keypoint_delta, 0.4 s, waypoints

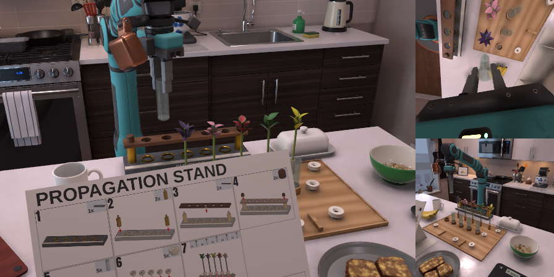R -106 288 912, 0 100 -1, 67 -1 -74, 27. Camera 582, 0 42 91, 100 1 0

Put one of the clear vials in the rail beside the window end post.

R440561627502499498497500506
